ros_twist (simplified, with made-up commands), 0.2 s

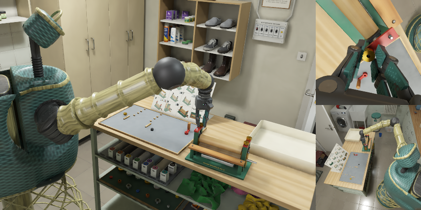R 799 -261 192, 0 0 -100, -89 45 0, 22. Base. Camera -106 -1324 908, 46 78 -41, 87 -49 4

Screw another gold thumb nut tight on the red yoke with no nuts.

twist: {linear: {x: 0.000, y: 0.002, z: 0.000}, angular: {x: 0.00, y: 0.00, z: -0.35}}
gripper: {position: 0.014}
cmd_vel: {linear: {x: 0.000, y: 0.000}, angular: {z: 0.00}}
